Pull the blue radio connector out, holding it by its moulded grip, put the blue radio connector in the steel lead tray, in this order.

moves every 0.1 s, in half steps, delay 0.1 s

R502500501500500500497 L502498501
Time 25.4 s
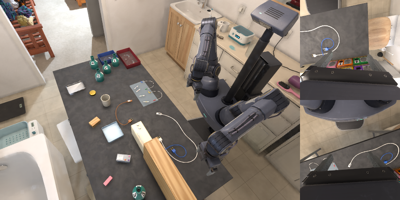C551 R580720448500600500526500403110e601640520 L579721332500600500526500404110e643646374

R496502492499500502500
R489508479498498506489
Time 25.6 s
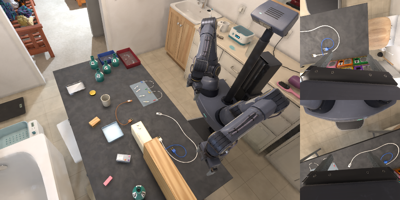C551 R580720448500600500526500403110e601640520 L579721332500600500526500404110e643646374

R476516456495496509500
R464524432495494514488
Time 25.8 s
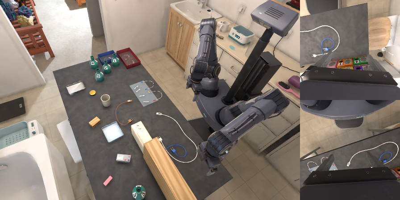C551 R578722445498600499527500404099e600641518 L579721332500600500526500404110e643646374

R455532417492492517500
R451534409490492520492
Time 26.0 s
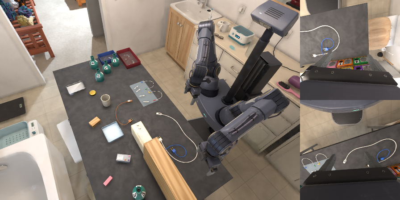C551 R574725436492600497529500404091e596642513 L579721332500600500526500404110e643646374

R451534407491492521500
R450534404491492521491
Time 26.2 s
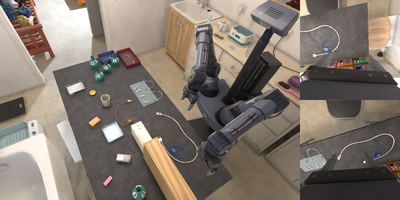C551 R568729426485599494532499405083e592644505 L579721332500600500526500404110e643646374

R451534407490490520500
R448534404490490520492
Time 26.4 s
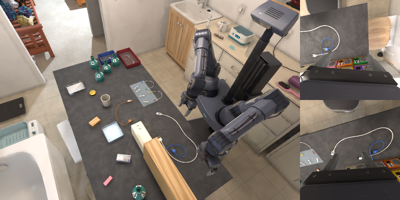C551 R563732416479597491535499406074e589646496 L579721332500600500526500404110e643646374

R448532407490492520500
R448534407489492521492
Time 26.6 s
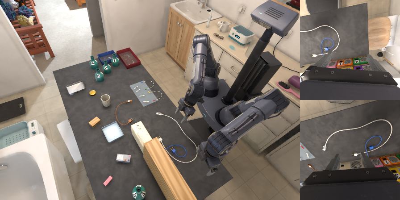C551 R557736406473595487539498408066e586650487 L579721332500600500526500404110e643646374

R449534405490490523500
R449532408491492521492
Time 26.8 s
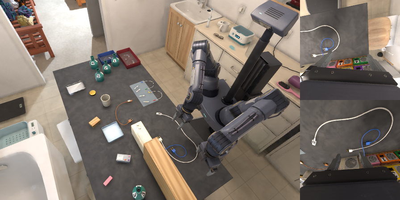C551 R551740396466593483542498409058e585654479 L579721332500600500526500404110e643646374

R449534405490492520500
R448534410490492520495e488562430
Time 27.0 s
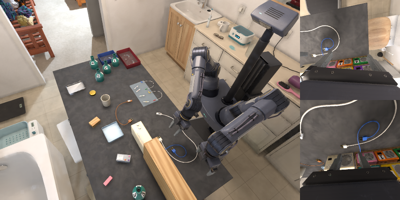C551 R546744385460589480544499410050e584659470 L579721332500600500526500404110e643646374

R449538418491492518500
R450542427493492515500
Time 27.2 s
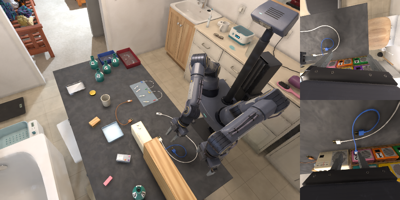C551 R540748376455586476547500412045e583666463 L579721332500600500526500404110e643645374

R459540446494494511500
R472532468495498506500
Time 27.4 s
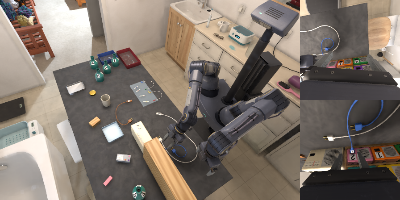C551 R535753368452583473549500413045e582673456 L579721332500600500526500404110e643645374

R483520487
R492506497
